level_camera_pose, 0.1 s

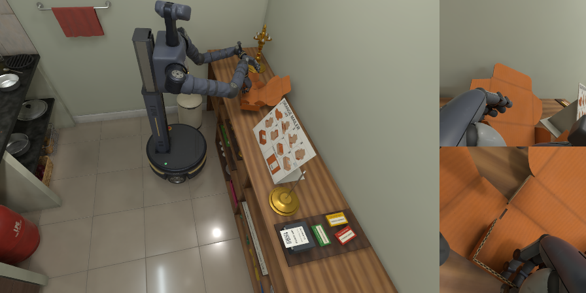R 250 1150 1401, -36 93 4, 92 37 -10, 0, tips 17 38 123, 26 52 124, 4 53 122, -12 52 119, -28 54 109. L 300 1034 1492, -5 30 -95, -98 17 11, 96, tips 15 11 123, 21 -105 124, 4 -105 125, -13 -106 122, -28 -102 103. Base. Camera 1186, 6 80 60, 100 -7 0
R562788600464593504592537490000t500500500i500500500m500500500r500500500l500500500 L575759623495530405402517511096t500500500i500500500m500500500r500500500l500500500 B500500500

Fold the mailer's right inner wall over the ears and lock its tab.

R559788601461592502592539495000t500519493i493487494m500498499l500498500 L576759622498531405401512506096t500501500m500501501r500501500l499499499
